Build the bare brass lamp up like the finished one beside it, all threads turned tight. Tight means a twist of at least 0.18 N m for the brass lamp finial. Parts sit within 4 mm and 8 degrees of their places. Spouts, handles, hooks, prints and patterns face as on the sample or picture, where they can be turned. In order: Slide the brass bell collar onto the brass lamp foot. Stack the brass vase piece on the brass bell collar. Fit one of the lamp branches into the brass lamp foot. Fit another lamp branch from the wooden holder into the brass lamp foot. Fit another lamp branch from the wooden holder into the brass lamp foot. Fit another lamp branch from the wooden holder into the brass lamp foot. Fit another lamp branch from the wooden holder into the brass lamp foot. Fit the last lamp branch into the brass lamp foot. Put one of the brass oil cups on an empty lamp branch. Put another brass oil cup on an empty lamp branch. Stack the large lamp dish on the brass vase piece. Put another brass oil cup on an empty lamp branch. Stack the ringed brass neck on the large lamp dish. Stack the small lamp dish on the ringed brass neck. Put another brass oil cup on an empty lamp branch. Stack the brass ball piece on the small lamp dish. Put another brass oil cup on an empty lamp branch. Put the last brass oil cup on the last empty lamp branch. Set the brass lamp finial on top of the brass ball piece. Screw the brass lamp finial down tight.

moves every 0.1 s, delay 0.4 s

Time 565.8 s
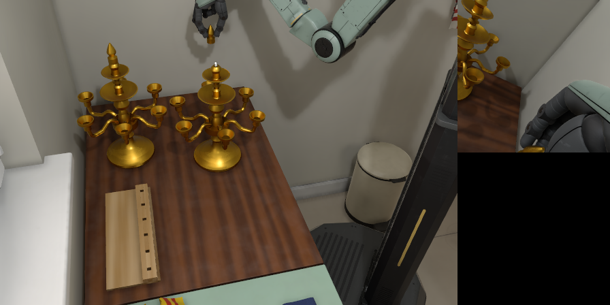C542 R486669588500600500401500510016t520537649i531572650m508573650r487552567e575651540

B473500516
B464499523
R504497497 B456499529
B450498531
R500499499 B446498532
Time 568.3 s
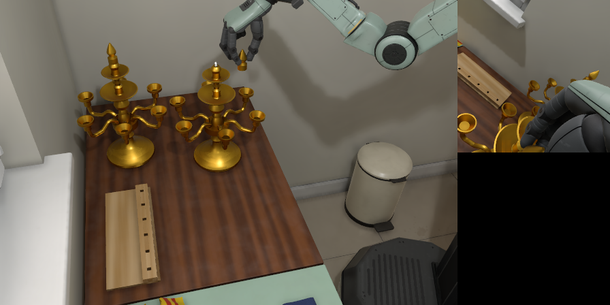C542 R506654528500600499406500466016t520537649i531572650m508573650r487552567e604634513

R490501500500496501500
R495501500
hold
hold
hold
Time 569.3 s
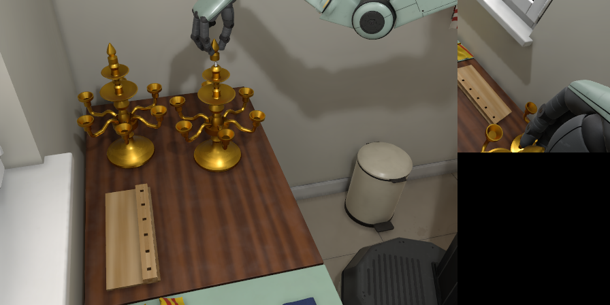C542 R492649527500600500412499452016t520537649i531572650m508573650r487552567e591620516

R501504500
R500505500
R500504500
R500503500
hold
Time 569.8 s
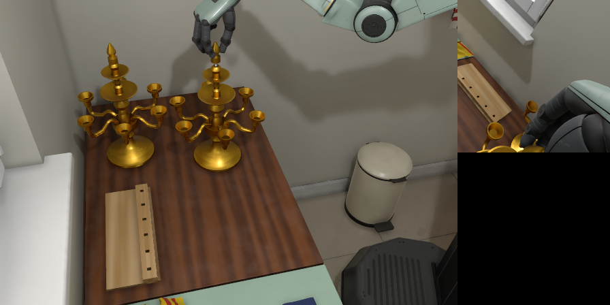C542 R493651527499600500412499452016t520537649i531572650m508573650r487552567e593622515

hold
R500499500
hold
R500499500500501500500
R500499500500506499500
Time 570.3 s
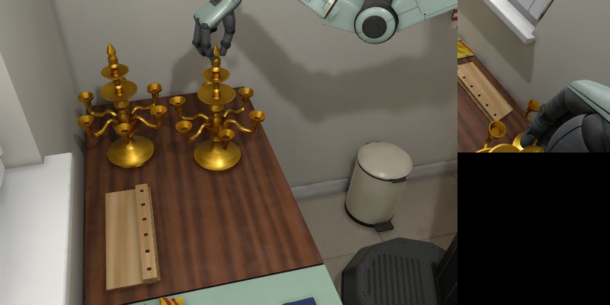C542 R493653527499600500412499452016t520537649i531572650m508573650r487552567e593622515

R500499500500513499500
R500499500500524500500
R500499500500533500500
R500499500500537500500
R500499500501538500500
R500499500501538500500
R500499500500538500500
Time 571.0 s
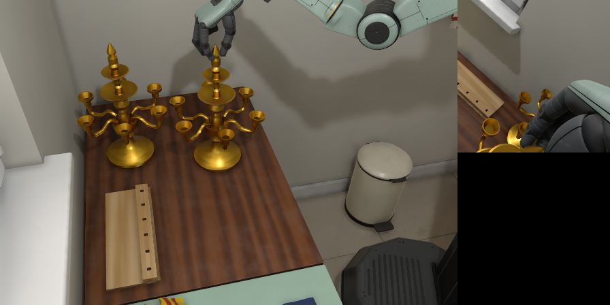C542 R493653527500600500402500478016t520537649i531572650m508573650r487552567e597628510

R500499500500538500500
R500499500501538500500
R500499500501538500500
R500498500501538500500
R500498500500537500500
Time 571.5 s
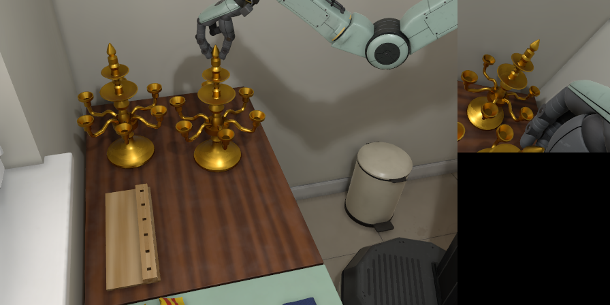C542 R493653527500600499413500549016t520537649i531572650m508573650r487552567e597632499

R500498500500536500500
R500498500500534500500
R500498500500528500500
R501498500500521499500
R500498500500517499500
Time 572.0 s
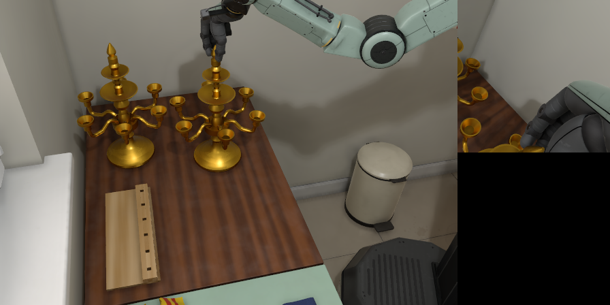C542 R492653527499600500467500595016t520537649i531572650m508573650r487552567e587621492

R500498500500517500500
R501498500500517501500i499493498m499494497
R500498500500516500500
R500498500500511500500
hold
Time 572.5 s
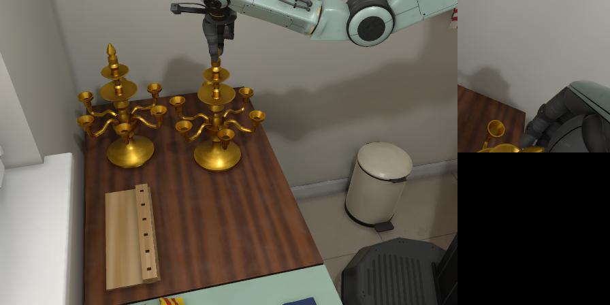C542 R492653527500600500513500599016t519537649i531572650m508573650r487552567e577605490

hold
R501498500500499500500t502512497m500494498
R501499500500497500500t501505499i499497499m500497499
R500499499500492500500t499500500i500501500m500501500
R500498499500486500500t500499500
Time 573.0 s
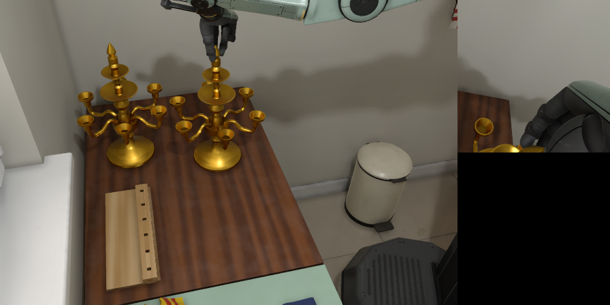C542 R492653527500600501533500594016t519537649i531572650m508573649r487552567e573596491

R501499500500481500500m500501500
R501500500500478500500t500499500i500501500m500501500
R501501500500476500500t500498500i500502500m500502500
R500501500500476500500t500494500i500506500m500505500r500499502
R501501500500472500500t500495500i500506500m500505500r500498506
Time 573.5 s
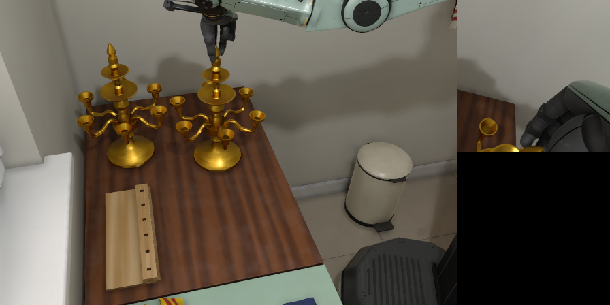C542 R492653527500600500517500599020t520536649i531574650m508575650r487552567e578607490

R501500500500466500500t500498500
R501500501500463500500r500499506
R500500501500462500500r500499506
R500501501500462500500r500499506
R500501500500462500500r500499504
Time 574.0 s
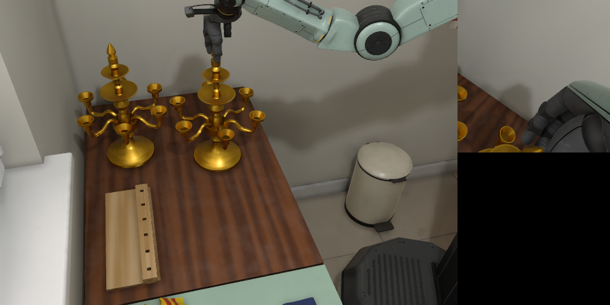C542 R492653527500600500467500594030t520530649i531580650m508580650r487550571e590624493

R500500500499463500500
R500500500499462500500
R500500501499462500500
R500500501499462500500
R500501501499462499500
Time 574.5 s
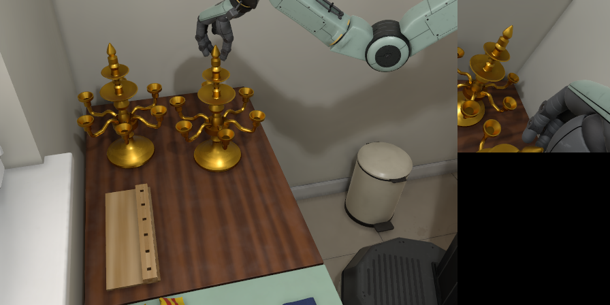C542 R493653527500600501412499548031t520531649i531581650m508581650r487549579e598632501

R500501501499462499500
R500500500499462499500
R500500500499464500500
R500499501498470500500
R500499500499476499500
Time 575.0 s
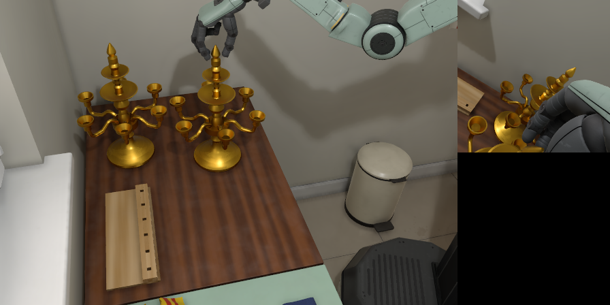C542 R493653527500600502403500476031t520531649i531581650m508581650r487549579e595626512

R500499500500478499500
R500500500500478499500
R500500500499484500500
hold
R501500500500499500500
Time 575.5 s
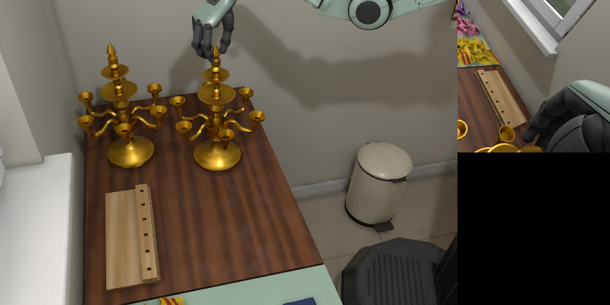C542 R492653527500600501433500426031t520531649i531581650m508581650r487549579e586610520

hold
hold
hold
Rt500503500i499496500m501498500
Rt500506500i499493500m500495500
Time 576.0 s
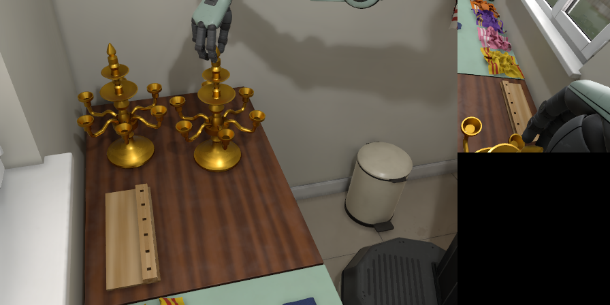C542 R493653527500600500448500415031t520531649i531581650m508581650r487549579e583602522

Ri500493500m500495500
Rt500505500i500493500m500495500
Rt499500500m500495500
Ri500498499m500495500
Rt500504499i499495499m500499500
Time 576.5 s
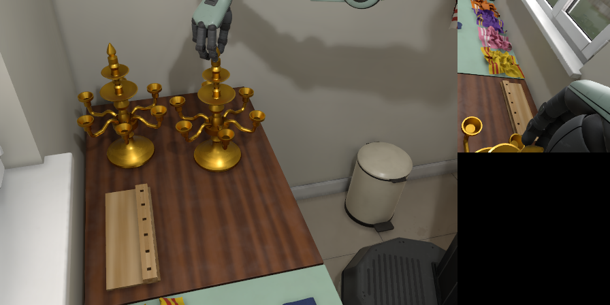C542 R493653527500600500448500415021t520536649i531575651m508577650r487549579e583602522

Rt501510497i499494498m500498498r500500498
Rt501513497i499493498m500498498r500500496
Rt501511497m500497498
R500499500500502500500r500500497
R500499500500511500500i499493498m500496499r500500497
R500499500500519500500t501511498r500500497
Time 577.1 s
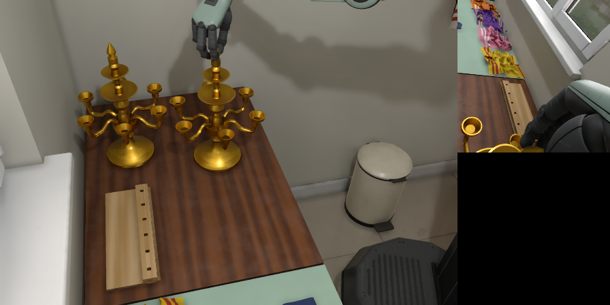C542 R493653527500600500448500415017t519537649i531572651m508574650r487549577e583603522

R500499500500522500500r500500497
R500500500500522500500t502512497i498492498m500495498r500501497
R500500500500525500500t502514496i498491497m499494497r500501497
R500500500500530500500r500501497
R500500500501535500500t503514496r500501498
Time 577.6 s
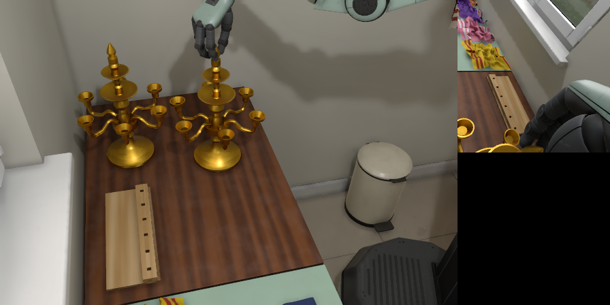C542 R493653527500600500429500430016t519537649i532572651m508574650r487549572e588613519

R500500499501537500500m500495498
R500499500500537501500r499502499
R500499500500537501500
R500500499500537500500
R500499499500537500500
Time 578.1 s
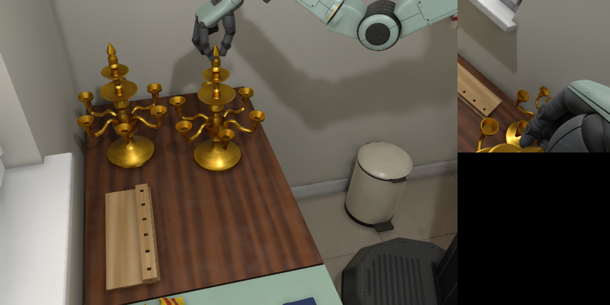C542 R493653527500600500401500483016t519538649i532572651m508573649r487550568e596628510

R500499500501537500500
R500499500501537499500
R500499499500538499500
R500499500500539500500
R500499500501538500500
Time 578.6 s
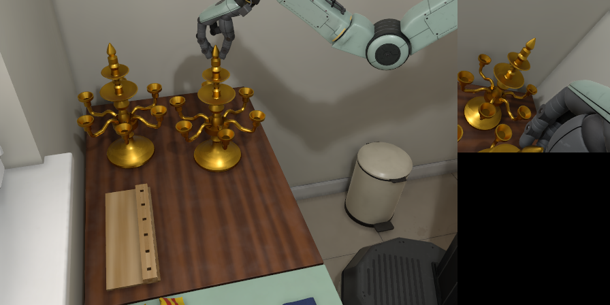C542 R493653527499600500415499552016t519538649i532572651m508573649r486552568e598632499

R500499499501536499500
R499499500500535499500
R500499500500529500500
R500499500500522500500
R500499500500518500500
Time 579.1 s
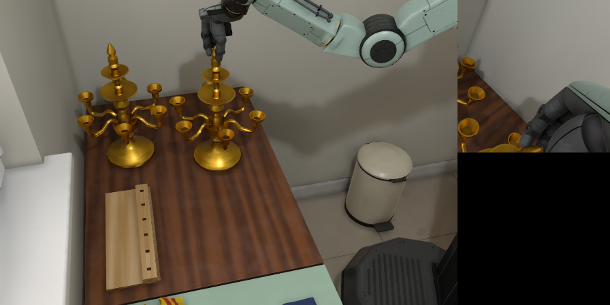C542 R493653527500600500471500596016t519538649i532572651m508573649r486552568e588622492

R500499500500516500500
R500499500500516500500t503510497i498492498m500497499
R500499500500517500500i498493498
R500499500500513500500
R500499500499506500500
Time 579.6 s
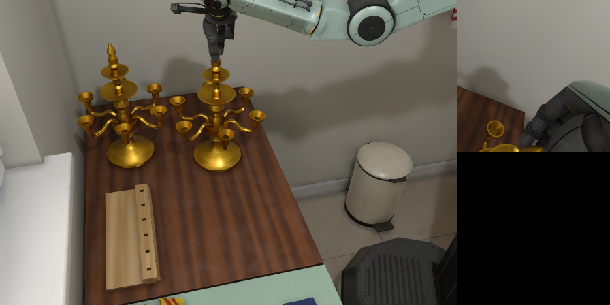C542 R492653527499600501514499599016t519538649i532572651m508573649r486552568e578607490

hold
hold
hold
hold
hold
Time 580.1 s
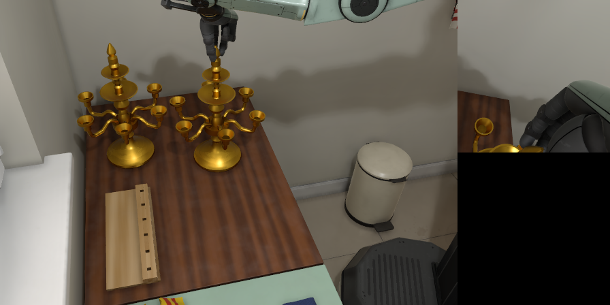C542 R492653527500600500533500595016t519537649i531572651m508573650r486552568e573596491

R500498499t503511497i498492497
hold
Rt503512497i498491497m500496498
Rt504513497m500495498
Rt504514496i498490497
Rt502508498i499494498m500497499
R501498500500499500500t500501500i500499500m500499500
R500498500500495500500t500499500i500501500m500501500
R500499500500490500500t500499500
R500499499500484500500t500499500m500501500
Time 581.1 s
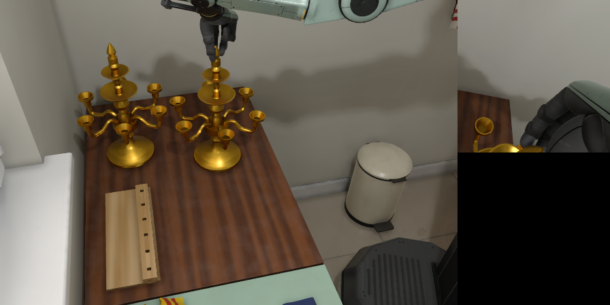C542 R492653527500600500532500595016t520538649i531573651m508573649r486552568e573596491

R501501499500479500500t500499500i500501500m500501500
R501501500500477500500t500496499i499504499m500505499
R501501500501477500500t500495500i499509499m500507500r500498505
R500501500501475500500t500497500i499507499m500505500r501497508
R500501500500470500500i500503499m500501500r501497508
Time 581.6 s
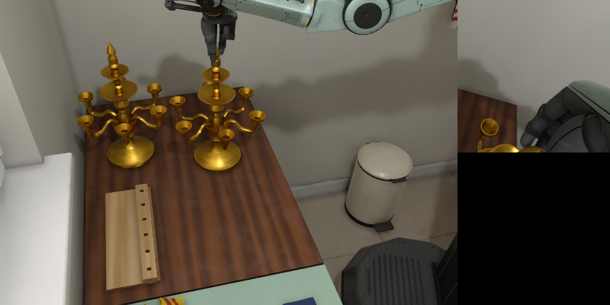C542 R492652527500600500513500599020t520536649i531575651m508576650r486552568e579609490

R501500501500465500500i500499500m500499500r500499506
R501500501500463500500r500500504
R501500501499462500500r500500503
R500500501499462500500
R500501500500462500500
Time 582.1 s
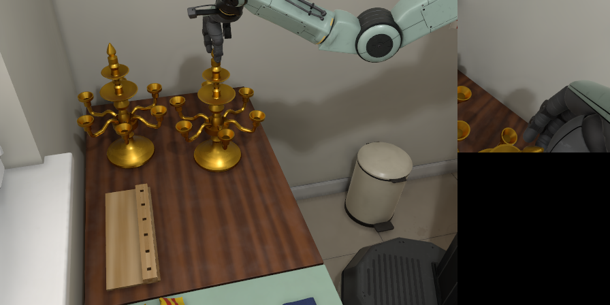C542 R492653527500600501462499592031t520531649i530582649m508581650r487549576e590625493

R500501500500462500500
R500501501499462500500
R500500501499462500500
R500500501499462500500
R500501501499462499500
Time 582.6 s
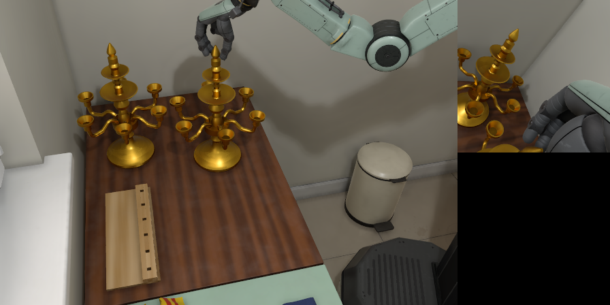C542 R493653527500600501409499542030t520531649i530581650m508581650r487548579e598632501

R500500501499462499500
R500500500499462499500
R500500500498467499500
R500499500498473499500
R501499501499477500500
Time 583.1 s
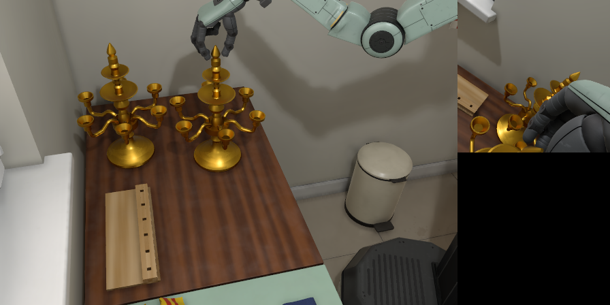C542 R493653527500600502404500471030t520531649i530581650m508581650r487548579e595625513

R501499500500478500500
R500500500500480500500
R500500500500488499500
R500500500500496499500
hold
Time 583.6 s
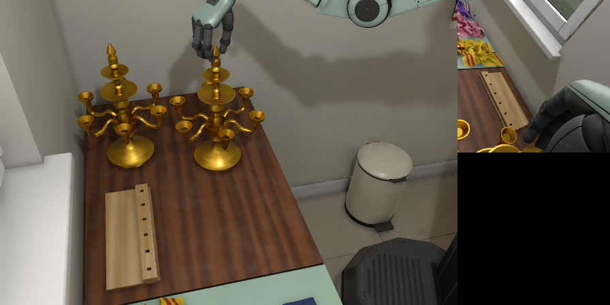C542 R493653527499600501435500424030t520531649i530581650m508581650r487548579e586608520

hold
Rt500502500i500498500m500499500
Rt500505500i500495500m500495500
Rt500505500i500495500
Rt500505500i500495500m500495500
Rt500501500i500495500m500495500
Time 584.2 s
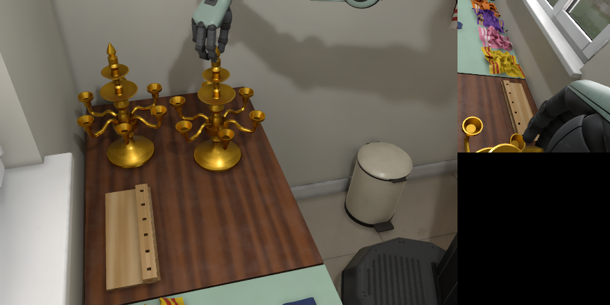C542 R493653527500600501448501415029t520532649i530581650m508580650r487548579e583602522

Rt500499500i500495500m500495500
Rt500501500i500499500m500499500
Rt500508498i500498499m500499499r500500499
Rt501513497i499497499m500497498r500500496
Rt501515496i499495498m500495497
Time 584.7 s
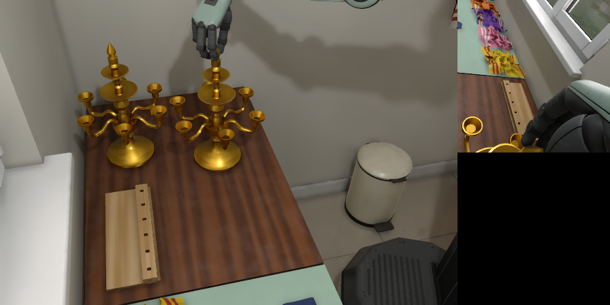C542 R493653527500600501448501415019t520535649i531574650m508574650r487548579e583602522

R500499500500501501500r500500496
R500499499500509500500t501509498m500495499r500500497
R500499499500518500500m500495499r500500497
R500499499500522501500r500501497
R500499500500523501500t501510497r500501497
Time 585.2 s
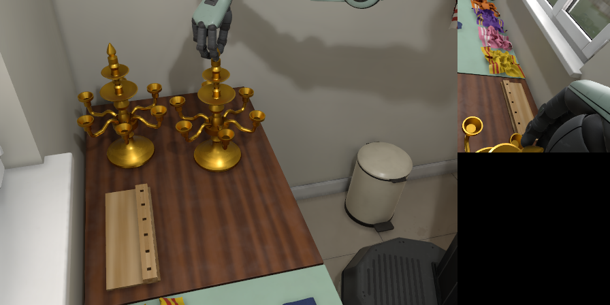C542 R493653527500600501447500415017t520538649i531573650m508574649r487549575e583603522

R500500500500524500500t501512497m499494498r500501497
R500500500500530500500t502513496i499494498m499494497r500501497
R500499500500535500500
R500499499500537500500r500501498
R500499499500537500500r500501499
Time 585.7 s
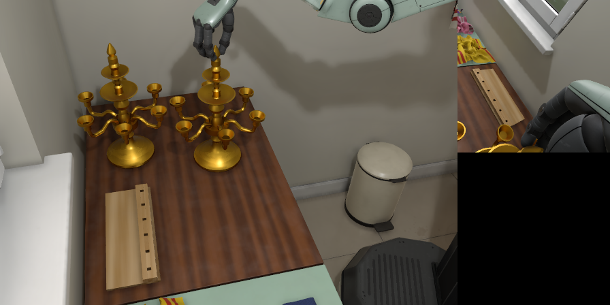C542 R493653527500600500418500443017t519537649i531573650m508574650r487550570e591619517

R500499499500537500500
R500499499501537500500
R500499500501537500500
R500499500501537500500
R500499500501537500500
